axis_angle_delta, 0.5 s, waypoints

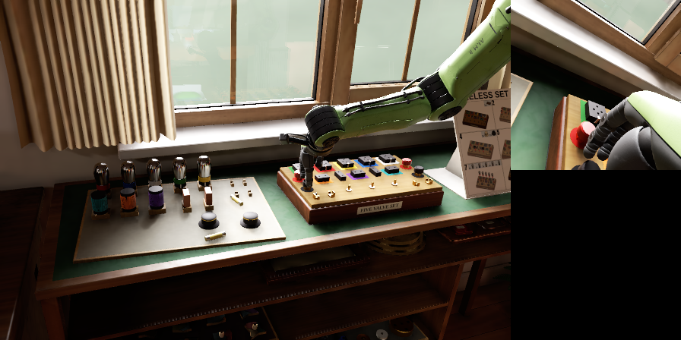R 307 -511 89, -3 -10 -99, -38 -92 11, 24, tips 11 28 124, 24 62 124, 7 71 126, -10 42 56. Base. Camera 758 376 569, -30 -85 -43, -95 32 3

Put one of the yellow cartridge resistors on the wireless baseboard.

position: -1.4 -0.5 1.9; rotation: -0.09 0.13 0.99 27.2; gripper: 2.2; thumb: 0.4 0.3 0.0; index: -0.1 0.2 0.1; middle: -0.1 -0.6 -0.1; ring: 0.0 -0.1 1.0
base: 0.0 0.0 0.0
